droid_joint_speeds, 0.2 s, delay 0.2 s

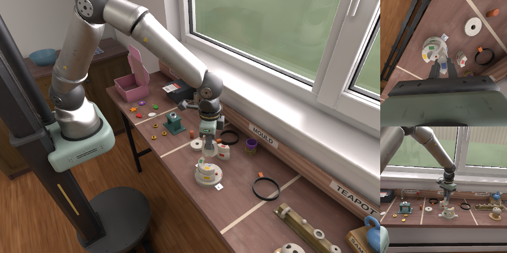R joints 52 32 1 99 0 49 -5, 375 -411 134, 1 1 -100, 72 70 1, 18. Torso joints 493. Base. Camera 19 -872 689, 40 66 -63, 83 -56 -5

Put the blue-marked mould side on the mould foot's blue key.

[0.11, 0.17, 0.14, 0.04, -0.12, -0.21, 0.09, 1.00, 0.004, 0.000, 0.000, 0.00]
